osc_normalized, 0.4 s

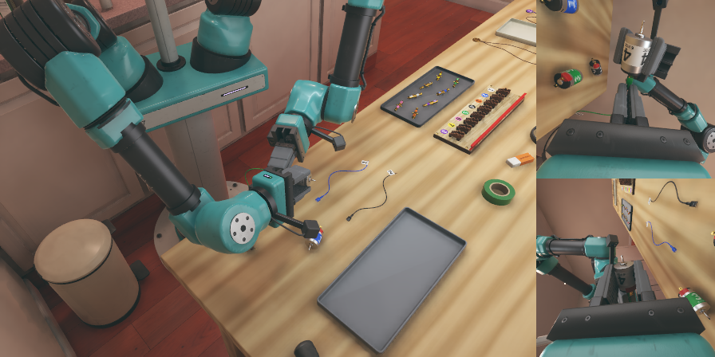R 636 48 880, -32 93 -20, 26 -12 -96, 27. L 576 36 874, 61 -77 -20, 2 -23 97, 3. Camera 1091 -231 1445, -63 29 -72, 48 88 -6

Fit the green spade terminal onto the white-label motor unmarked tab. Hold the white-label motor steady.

[0.000, 0.000, 0.000, 0.000, 0.000, 0.000, 0.99, 0.018, 0.015, 0.001, 0.013, -0.003, -0.005, 0.99]
